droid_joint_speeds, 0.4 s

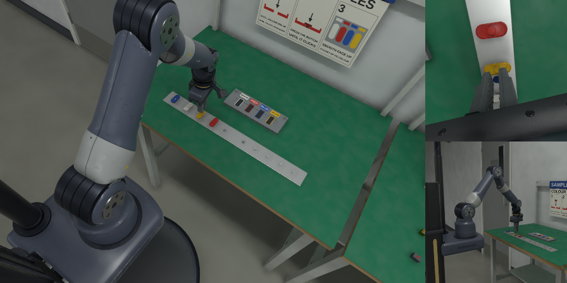R joints -6 48 84 -1 48 -92, 538 51 53, 0 -1 -100, -99 -15 0, 11. Torso joints 506. Base. Camera -13 -318 849, 48 27 -84, 57 -82 7

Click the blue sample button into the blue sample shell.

[-0.47, 0.10, -0.17, -0.02, 0.07, 0.73, 0.92, 0.000, 0.000, 0.000, 0.000]
